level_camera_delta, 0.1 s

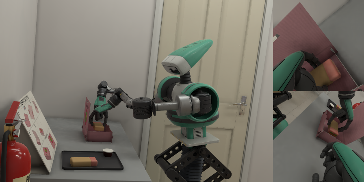R -187 436 2065, -1 100 5, 8 5 -100, 27, tips 16 17 106, 16 76 108, 6 43 75, -10 40 66, -22 39 60. L -184 429 1836, -6 100 -1, 96 6 26, 52, tips 15 -13 124, 23 -81 126, 7 -81 125, -10 -42 58, -22 -41 52. Base. Camera 498, 1 11 99, 99 -10 0

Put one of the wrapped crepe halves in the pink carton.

R500500500500500500499t500500501i500500500m500500500r500500500l500500500 L498528500502500494485t500493499i500503500m500504499r500500500l500500500
